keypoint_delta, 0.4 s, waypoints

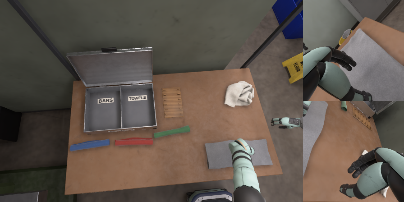R 686 930 200, 0 100 0, -91 0 42, 25, tips 13 21 105, 18 58 105, 3 58 105. L 495 984 64, -1 100 0, -100 -1 -7, 57, tips 12 -4 104, 18 -74 105, 4 -75 105. Base. Camera 1891, 0 94 35, 100 0 0

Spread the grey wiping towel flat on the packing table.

R500500500496500502504500498t500500500i500500500m500500501 L502538500496501500505500500t500500500i500500500m500500500 B500500500
